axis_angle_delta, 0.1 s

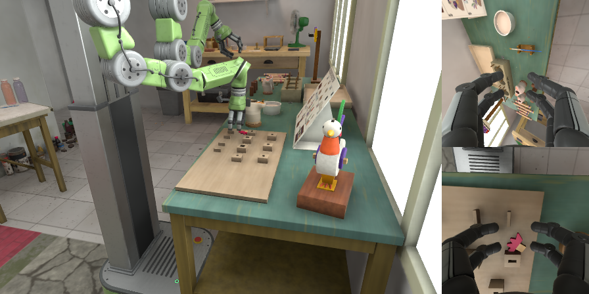R 325 237 37, -7 2 -100, -6 100 3, 48, tips 18 -32 131, 18 32 131, -18 32 131, -18 -32 131. L 222 657 300, 50 27 -82, -86 11 -49, 40, tips 18 28 146, 18 -28 146, -18 -28 146, -18 28 147. Base. Camera 611 -918 490, -27 87 -41, 96 28 -4

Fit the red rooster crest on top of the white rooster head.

right position: 0.5 0.4 0.1; rotation: 0.06 0.45 -0.89 10.1; gripper: 4.8; thumb: 0.0 0.0 -0.1; index: 0.0 0.0 0.0; middle: 0.0 0.0 0.0; ring: 0.0 0.0 0.0
left position: 0.0 0.0 0.0; rotation: -0.77 0.12 -0.63 0.1; gripper: 4.0; thumb: 0.0 0.1 0.0; index: 0.0 0.0 0.0; middle: 0.0 0.0 0.0; ring: 0.0 0.0 0.0
base: 0.0 0.0 0.0
